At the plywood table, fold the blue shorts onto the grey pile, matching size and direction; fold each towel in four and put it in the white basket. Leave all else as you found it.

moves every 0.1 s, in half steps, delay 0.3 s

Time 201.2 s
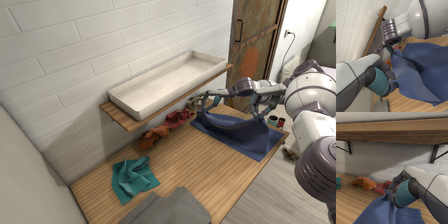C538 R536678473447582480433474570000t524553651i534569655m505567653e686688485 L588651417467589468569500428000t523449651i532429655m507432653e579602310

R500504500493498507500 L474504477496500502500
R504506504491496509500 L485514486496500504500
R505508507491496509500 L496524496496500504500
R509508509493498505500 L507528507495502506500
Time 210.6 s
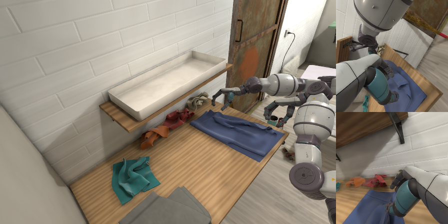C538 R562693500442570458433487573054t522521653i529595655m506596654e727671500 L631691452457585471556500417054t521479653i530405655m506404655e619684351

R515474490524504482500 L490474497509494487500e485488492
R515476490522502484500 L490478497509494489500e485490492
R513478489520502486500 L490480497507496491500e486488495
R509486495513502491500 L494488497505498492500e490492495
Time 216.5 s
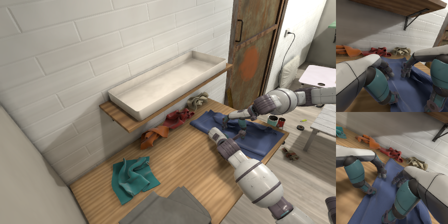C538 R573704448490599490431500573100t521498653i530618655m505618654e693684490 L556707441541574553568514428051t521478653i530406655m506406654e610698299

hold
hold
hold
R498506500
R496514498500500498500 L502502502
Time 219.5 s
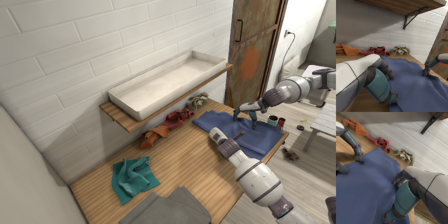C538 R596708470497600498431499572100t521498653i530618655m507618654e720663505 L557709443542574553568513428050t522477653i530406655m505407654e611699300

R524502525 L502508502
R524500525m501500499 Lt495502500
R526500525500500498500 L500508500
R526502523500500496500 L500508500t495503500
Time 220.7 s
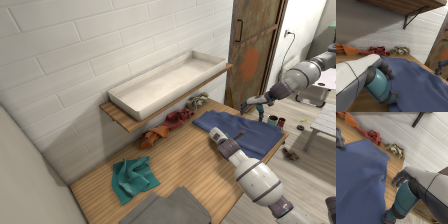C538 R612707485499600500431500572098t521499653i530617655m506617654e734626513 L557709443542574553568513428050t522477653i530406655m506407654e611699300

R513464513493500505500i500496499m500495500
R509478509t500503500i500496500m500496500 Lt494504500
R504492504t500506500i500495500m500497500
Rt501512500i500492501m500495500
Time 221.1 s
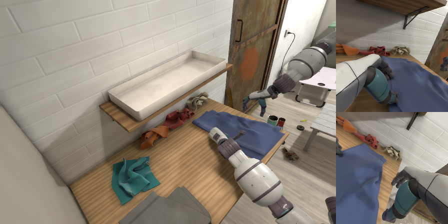C538 R615698488495600496431500572086t521505653i530611654m506611654e733591511 L557709443542574553568513428050t522477653i530406655m506407654e611699300

Rt501500500i500499500m500499500
Rt500497500i500503500m500501500 L500510500
hold
Rt499499500i500501500m500500501 L500508500t494505500i500499500m500499500
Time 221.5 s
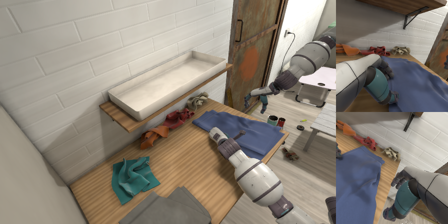C538 R616696489494600494431500572075t521511653i530606655m506607654e734588510 L557709443542574553568513428050t521477653i530406655m506407654e611699300

R492502495m500499500 L500496498498500504500t494506500
R485502488500498500500t500501500 L498482496495500508500
R482502482500496500500t500502500i500499500 L498472496493502509500t496507500i500498500m500498500
R482502480500494500500t500506500i500496500m500498500 L502468496491502509500i500499500m500499500
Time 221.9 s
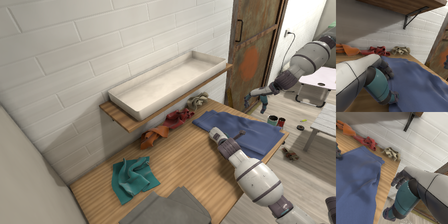C538 R616696489494600494431500572079t522509653i530608655m506608654e734589510 L557709443542574553568513428050t521477653i530406655m506406654e611699300

R480502480500494502500t500502500i500498500 L510474499487502511500t503501500i500497500m500497500
R480502480500494502500t500504500i500497500m500498500 L518484502485502512500t505498500i500498500
R478504478500494500500t500499500i500499500 L522492504482504514500t505499500i500497500m500497500
R476504477500494500500 L521494506482504516500t503499500
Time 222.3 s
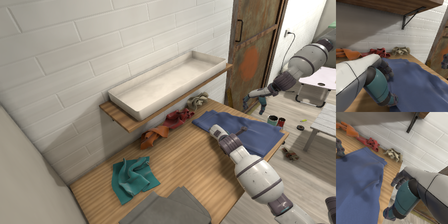C538 R612696485494600494429500570073t521512653i530605655m506606654e733598512 L557704442538579548567513427059t516484653i530404655m506405655e607695299

R478508478 L521492506482504516500t501502500i500497500m500497500
R480510478500496502500 L523492506480502516500t500501500i500499500m500499500
R480512476502494502500 L523494506480502516500t500503500i500497500m500497500
R478508476502494502500 L523492506482504516500t500501500i500499500m500499500
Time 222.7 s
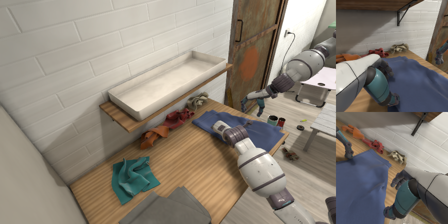C538 R608697481495600494426500568071t521512653i530604655m506605654e733613513 L561702442530587538564511424061t521483653i530402655m506402655e604692300

R478512476502494502500 L522498504482504514500t500503500i500497500m500496500
R480512478502494502500 L520500504482504514500t500501500i500499500m500499500
R488518483 L520510502482502514500t500503500i500497500m500497500
R493522491 L518522502485502512500t500501500i500499500m500499500
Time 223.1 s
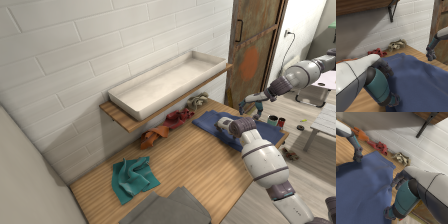C538 R604699476494600494424499565072t521512653i530604655m506605654e733639511 L565701443520594526562508422065t521485653i530399655m506399655e601688303

R496526496 L516526502487504513500t500502500i500498500m500498500
R496526496502500502500 L512526501487504513500e493488507
R498518498 L510516501489502509500
L504506500
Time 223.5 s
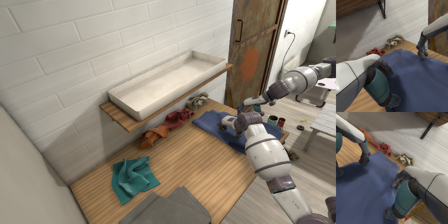C538 R601702473493600494422498563072t521512653i530604655m506605654e731649509 L569703443511598514560505420070t521487653i530397655m506397654e600685306

hold
hold
hold
R500502500 L500502500
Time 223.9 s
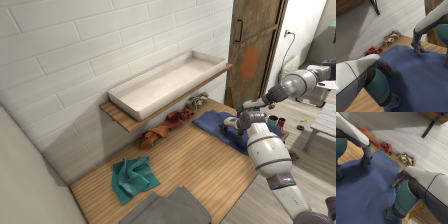C538 R601706473492600495422497563072t521512653i530604655m506605654e731651508 L570707443505600507558503419072t521488653i530396655m506396654e599683307

R500506500 L500506500
R500508500 L500510500
R498508500 L500512500
R498508500 L500510500
R500508500 L502510502
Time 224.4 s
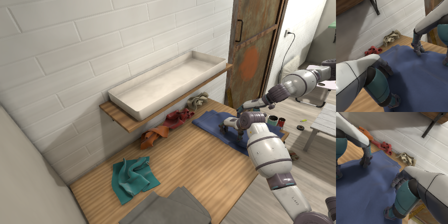C538 R601706473492600495422497563072t521512653i530604655m506605654e731652508 L570707443505600507558503419072t521488653i530396655m506396654e599683307

R500508500 L502510502
R500510500m500499500 L502512500
L500514500t501500500
L500512500
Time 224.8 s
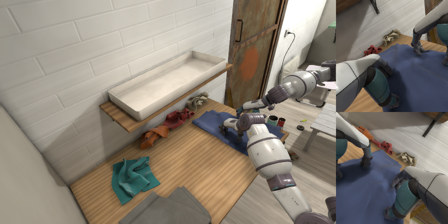C538 R600708472492600495422497563072t521512653i530604655m506605654e731653508 L570709443505600507558503419072t521488653i530396655m506396654e600684307

R500506500
R498508500m500499501
L500510500
R500508500 Lt502501500
Lm500501500
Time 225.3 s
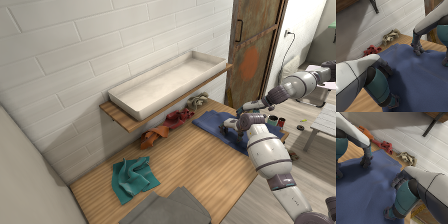C538 R601708472492600495422497563072t521512653i530604655m506605654e731653508 L570709443505600507558502419072t521488653i530396655m506395654e600684307

Rm500499500
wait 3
R500510500 L500512502
hold
L500510500500500498500
Rt501501500i500498500m500497500 Lt501497501i500501500m500502501
Rt501505500i500497500m500498500 L500512502t501495500i500502499m500502500
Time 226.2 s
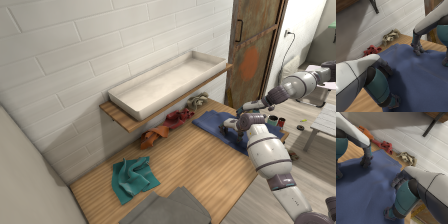C538 R600708472492600496422497563072t521512653i530604655m506604654e731654508 L570709443505600507558502419072t521489653i530396655m506396654e600684307

Rt501513500i500492500m500496500 Lt501487500i500507500m500504500
R500508500t501522498i500487499m500493499 Lt501479498i500512499m500507499
Rt501525497i500485499m500490499 Lt502474497i500516499m500510499
R498510502t501520496i500487498m500489499 L500512500500500500500t501479496i500513498m500511499
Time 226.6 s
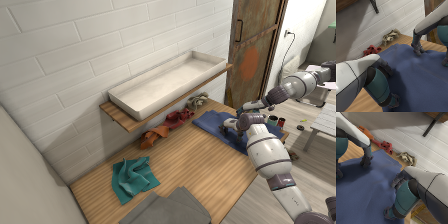C538 R601709472492600496422497563070t521513653i530602655m506604654e731654508 L570709443506600507558502419070t521487653i530398654m506397654e600684307

Rt501510498m500492500 Lt500489498i500507499
Rt500498501i500499500m500496501 L500510498500500500500t499502500i500499500m500503500
Rt499487502i500508501m500502501 Lt499514502i500492501m500498501
Rt499481503i500512502m500504502 Lt499519503i500489502m500496502
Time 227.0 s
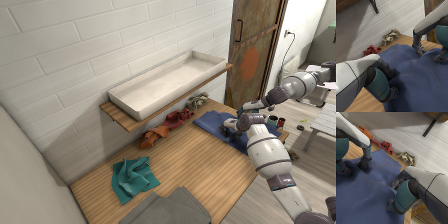C538 R600709473492600496422496563032t523537650i530586653m506594653e731654508 L571710443505600507558503419032t523462650i530414653m506406653e600685307

Rt499483502m500505501 Lt499518502i500490501
Rt499485501 Lt499515502i500493501m500496502
Rt499489501i500503500m500504501 Lt499512501i500496500
Rt499490500 Lt499509501m500496501
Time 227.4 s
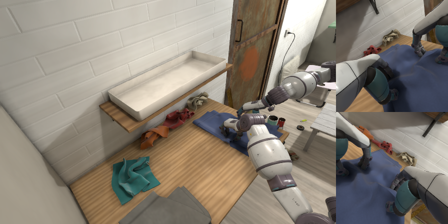C538 R600709472492600496422496563047t522527652i530594655m506594654e731654507 L571710443505600508558503419047t522473652i530406655m506405654e600685307

R500510500t499495501i500499500m500501502 Lt500501501i500502500m500500501
Rt500504500i500497500m500500501 Lt500495500m500501500
Rt500513499i500493499m500498500 Lt501486498i500507499m500504499
Rt501520497i500489498m500496499 Lt501478496i500511498m500507498
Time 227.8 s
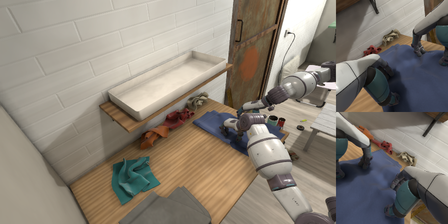C538 R600709472492600495422497563059t522518653i530597655m506596654e731654508 L571709443505600507558503419061t521483653i530401655m506404655e600685307

Rt501525495i500487497m500493498 L498512502t502471494i500517497m500510498
Rt502521496i500488498m500492499 Lt502476494i500515497m500510498
Rt501512498m500493500 Lt501486497m500509499
Rt500502500i500496500 L500510498t500497500i500503500m500507500
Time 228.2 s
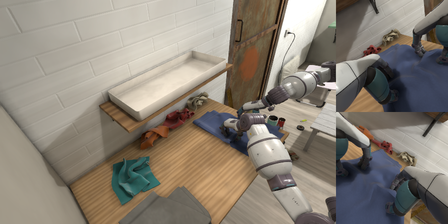C538 R600709472492600496422497563034t522535651i530586653m506593653e731654508 L571710443505600507558503419032t522463650i530413653m506409653e600685307

Rt499497502i500500501m500496501 L500510498t499505503i500499502m500504502
R500508498t499494502i500501501 Lt499507503i500498502
R500510498t499494502i500502501 L500512498t499507503
Rt499495502m500498501 Lt499505502i500498501m500502501
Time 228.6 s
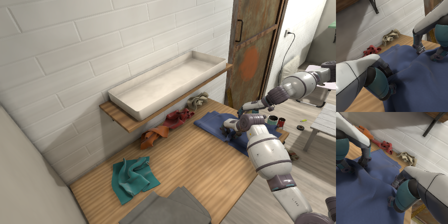C538 R600709473492600496422496563018t523545650i530579652m506587653e731654507 L571710443505600508558503418013t523452648i530421652m506417652e600685307

Rt499496501i500502501 Lt499504502
Rt499495501i500503501m500499501 Lt499506502i500497501m500500501
Rt500492501i500505501m500501501 Lt499510502i500495501m500497501
Rt500491501i500505501 Lt499512501i500494501m500495501
Rt500491501i500505501m500502501 Lt499512501
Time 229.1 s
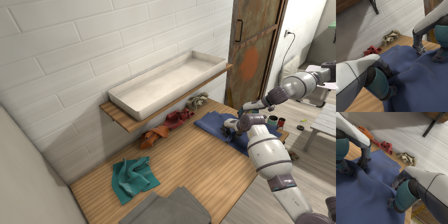C538 R600709472492600496422496563024t522539652i530581654m506586654e731654507 L571710443505600508558504418020t522459652i530419654m506417654e600685307

R500510500t499493501i500504500 L498512500t499511501i500496500m500495501
R500510500t499494501 Lt499510501
Rt499495501m499501501 Lt500509501m500496501
Rt500499500i500499500m500500501 Lt500502501i500501500m500500501
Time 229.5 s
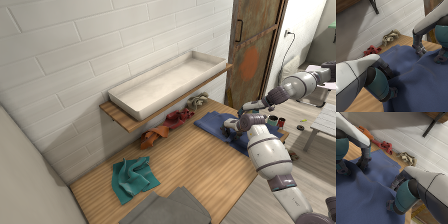C538 R600709472492600496422496563034t522532653i530586655m506587654e731654507 L571710443505600508558503419031t522466652i530414655m506415654e600685307

Rt500504500 Lt500496500i500502500
R500510500t501513498i500493499m500497500 L500514500500500500500t501486498i500508499m500503500
Rt502520495i500489497m500495498 Lt502477495i500513497m500506499
Rt502526493i500484496m500491498 L498512500t502473492i499517495m500509497
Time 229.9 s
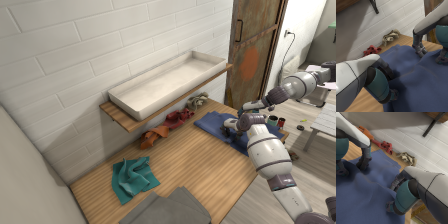C538 R600709472492600496422496563037t521529653i530587654m506587654e731654507 L571710443505600507558503419037t522471653i530413654m506414654e600685307

Rt502521493i500487496m500491498 Lt502480493i499513496m500508498
Rt501516494i500490497m500492498 Lt501488496i500509498m500507499
R500508498t501513495i500491497m500493499 L500510498
R500508500t501509497i500492498m500495500 Lt501491497
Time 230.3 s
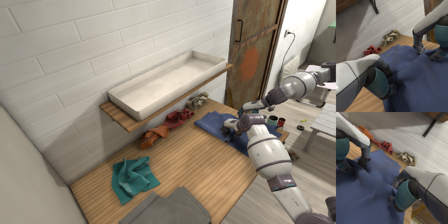C538 R600709472492600496422496563008t523550649i530574651m506582652e731654507 L571710443505600508558503418008t523451649i529425652m506420652e600685307

R500508500t500506499i500494499 L500512498t500493498i500506498m500504500
R500510500t500503500i500496500m500498501 Lt500498500i500503500m500502501
Rt499499501i500498500m500499501 Lt500502501i500501500m500501501
Rt499498501i500499500 Lt500500501i500502500
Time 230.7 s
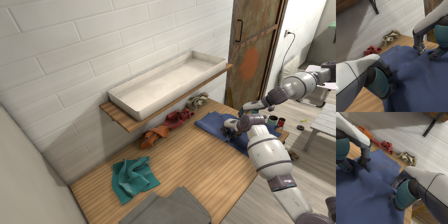C538 R600709472492600496422496563003t523551649i530574652m506577652e731654507 L571710443505600508558504419007t523451650i530425652m506423652e600685307

Rt499497501m500500501 Lt500498500i500503500m500502501
R500510500t499500501i500498500m500499501 L498514500t500494499i500505499m500503500
Rt500508498i500493499m500497500 Lt501485495i499511497m500507499
Rt501517493i499488496m500494498 Lt502479492i499515495m500509498
Rt502522490i499484494m500491497 L500512498t502477490i499517494m500509497
Lt502476490i500518493m500509497
R500510500500500500500t502522491i500484494
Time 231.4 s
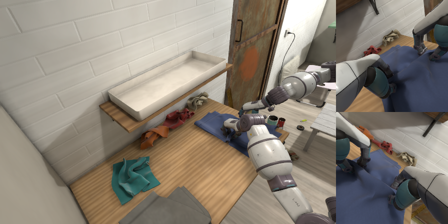C538 R600709472492600496422496563004t523550650i530573653m506576653e731654507 L571710443504600508558504418006t523452651i530426653m506423653e600685307

Ri500483494m501493498 Lm501509497
Rt502523490 Lt503476489i499519493
Ri500482493m501492498 L498514500
R500510500t502524490 Lm500509497
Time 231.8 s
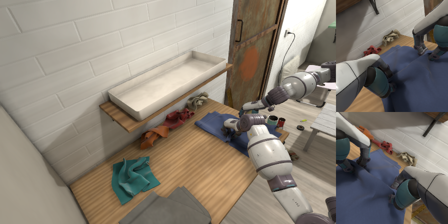C538 R600709472492600496422496563001t523551650i529572653m506573652e731654507 L571710443505600508558504419004t523450651i530426653m506426652e600685307

hold
R500510500i499482493m500492497 L500512498
Rt502524489i499481493m500491497 Lt503475489i500520492
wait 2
Rt502525489i499480492 Lm500509497
R500510500
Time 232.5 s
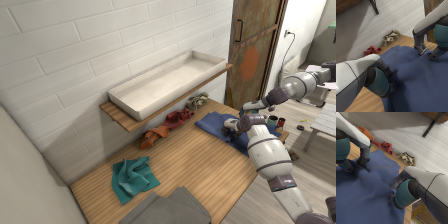C538 R600709472491600496422496563000t524552651i531572654m506572653e731654507 L571710443505600508558504419003t523450651i530426654m506427653e600685307

hold
Rm500491496
R500506500 L498510500
R500494500 L498498498500500500500
R500480502500500500500t501526488 L498484498
R500470502502500502500 L498470498502500500500
R502464500m501492497 L500462500m501509496
R502462498502500502500 L500462498502500502500
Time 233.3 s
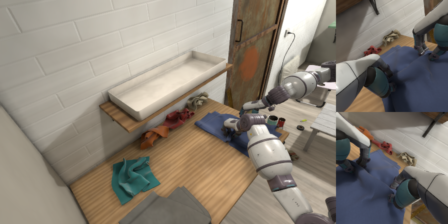C538 R600707472492600496422496563000t524551651i532571654m506570653e731653508 L570709443504600508558504419003t523450651i530426654m505427653e600685306

R500462500 L500462500502500502500
R500462502i497480492 L498462500
R500462502502500502500 L498460500502500500500
R500460500t502527488 L500460500504500500500
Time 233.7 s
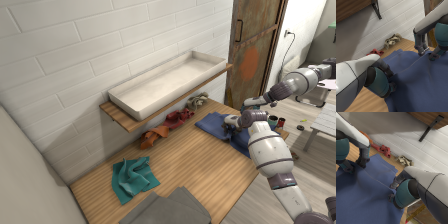C538 R600700472490599497422494563000t524551651i532571654m506569653e731650509 L570702443503599510558506419003t523450651i530426654m506428653e599683307

R502460500502500502500m500493497 L500460498
R500458500 L500458498502500502500e486480499
R500458500502500502500 L498456500502500502500
R498458500502500504500i500479492e503468508 L496456498502500504500
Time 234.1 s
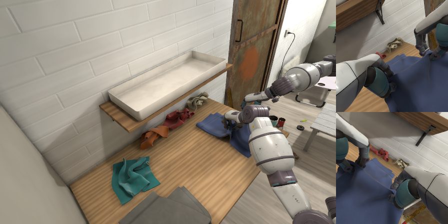C538 R600692473489599498422492563000t523551651i529571654m506568653e731646510 L570694443503599512558508419003t523450651i530426654m506428653e597681307

R496458500501500506500e501468506 L494456497501500506500
R494456495499500508500t503528487e504476504 L492454495503498508500
R492456495499500510500i501479491m501492497 L492454495503498508500
R490456495499500510500 L493456493501498510500
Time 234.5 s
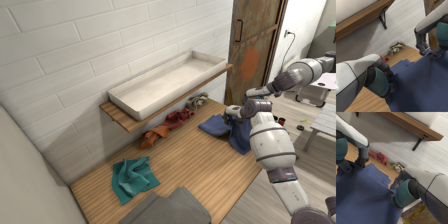C538 R600683473486599499423489562000t523551651i528571654m506568653e731640511 L569685443500599513558510419003t523450651i530426654m506428653e595677307

R490456495499500510500 L493456493501496510500
R490454495499500510500i499479491m500492496 L490454495501496510500
R490454495499502512500 L490452495501496510500
R490454495499502512500 L492454495501498510500
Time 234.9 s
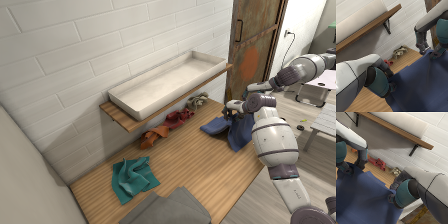C538 R598674472479598499424485563000t524551652i530571654m507568653e731636512 L567675441493599514558515420003t523450651i530426654m506428653e593673307

R490456495499500510500 L490456495501498510500
R486458495499500510500 L489456493501496510500
R485460492499500510500 L485458490501496512500
R479466488499500512500 L479464486501496512500e487478489
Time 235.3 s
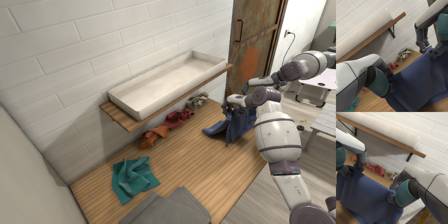C538 R596664471472596498425479563000t524551652i530571654m506568653e731635512 L565666441486598515559521422002t523450651i530426654m506428653e591669308

R476470483501500512500 L476468483501494512500e488478485
R472472481501500510500 L474472483501494512500
R472472483501500510500 L474472483501494512500
R474474483501500510500 L476474483501494512500
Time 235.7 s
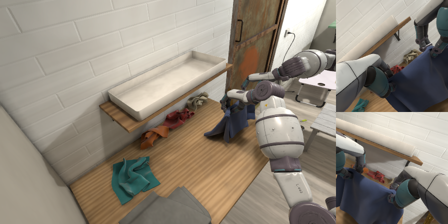C538 R592657469464593497427474563000t524551652i530571654m506568653e729638512 L561657438477596515559526424002t523450651i530426654m506428653e588664307

R476474483501500510500 L477472486501494512500
R477474486501500510500 L477474486499496512500
R477474486499500510500 L475474485499496512500
R477476486499500510500 L477476486501496512500
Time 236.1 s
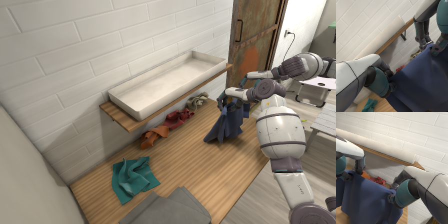C538 R586651465458591498429469563000t524551652i530571654m506568653e720648510 L555652435469594514560531426002t523450651i530426654m506427653e586661304

R477476486501500510500 L479474486501496512500
R477476486501500510500 L479476486501494512500
R477478486501500508500 L479476486501494510500
R479478486501500510500 L479478486499496510500
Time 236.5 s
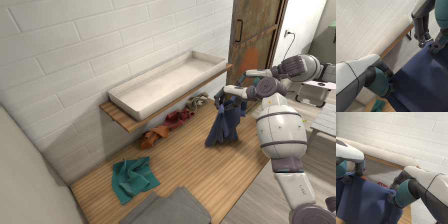C538 R581645462452588498431464563000t524551652i530571654m506568653e713654508 L550647432460591513559536428002t523450651i530426654m506427653e585658302

R481480488501500508500 L479480488499496510500e493482489
R489486491499500506500 L489488493
L496494496
hold
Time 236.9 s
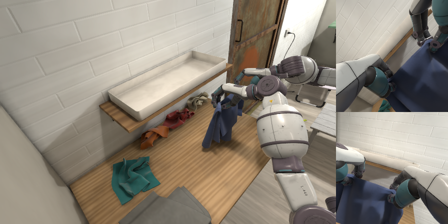C538 R576641459446584498434459563000t524551652i530571654m506568653e706658506 L545642429453588512559541430002t523450651i530426654m506427653e584656300

hold
hold
hold
hold
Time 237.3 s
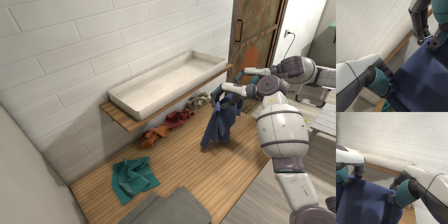C538 R575640458445584498434458563000t524551652i530571654m506568653e704660505 L544641428452587511559542431002t523450651i530426654m506427653e584654299

hold
hold
hold
hold
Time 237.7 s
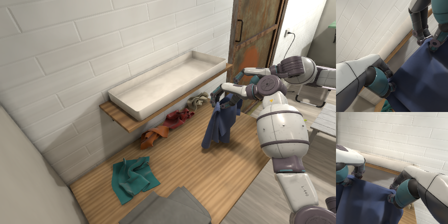C538 R575640458445584498434458563000t524551652i530571654m506568653e704660505 L544641428452587511559542431002t523450651i530426654m506427653e584654299

hold
hold
hold
hold
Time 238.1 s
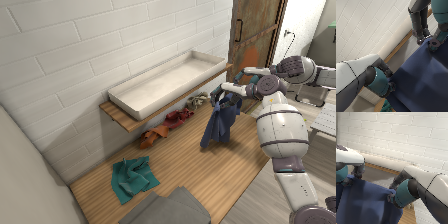C538 R575640458445584498434458563000t524551652i530571654m506568653e704660505 L544641428452587511559542431002t523450651i530426654m506427653e584654299

hold
hold
hold
hold
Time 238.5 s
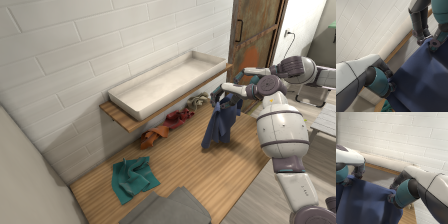C538 R575640458445584498434458563000t524551652i530571654m506568653e704660505 L544641428452587511559542431002t523450651i530426654m506427653e584654299

hold
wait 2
R486498503502500496500 L485498505502502496500
R471498505503502492500 L471496507505504492500
R461498508503502490500 L461498508505506490500
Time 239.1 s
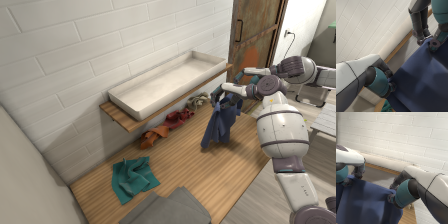C538 R575640458445584498434458563000t524551652i530571654m506568653e704660505 L544641428452587511559542431002t523450651i530426654m506427653e584654299

R461500508505502490500 L459498508505506490500
R463500508505502492500e451500489 L463496508505506490500
R465498508505502492500e455498491 L465496508505506490500
R469502507503502492500e459500490 L467500505505506490500
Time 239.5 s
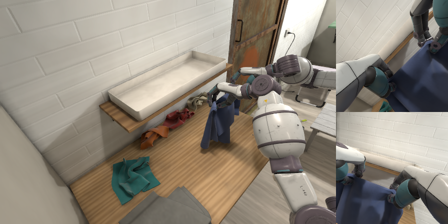C538 R570639459449586500433460563000t524551652i530571654m506568653e697661504 L540641430456589514559540430002t523450651i530426654m506427653e584654300

R474510501503502492500e465502488 L472508499505506490500
R483522490503502494500 L483520492503506492500
R492528485500500496500 L490528485501504494500
R496534481500500496500 L496534479498504496500
